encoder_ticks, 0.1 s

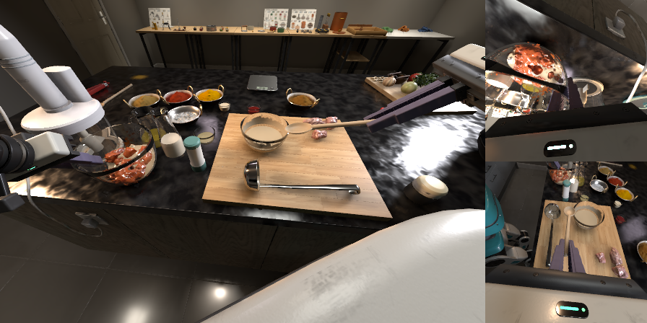R joints 99 113 -70 112 -46 89 -47, 312 -399 203, 39 59 -71, 84 -55 0, 10. L joints 77 59 -73 109 63 -65 58, 592 246 63, 62 -16 -77, -2 97 -22, 11. Torso joints 350. Base. Head -22 47. Camera 144 -30 399, 63 -26 -73, -38 -93 0
3176,3332,1250,3324,1523,3057,1510,10,2927,2723,1220,3289,2766,1305,2703,11,350,0,0,2048,1797,2583

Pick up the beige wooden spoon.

3191,3235,1308,3384,1478,3060,1676,0,2921,2724,1218,3288,2774,1311,2702,0,353,0,0,2048,1798,2583
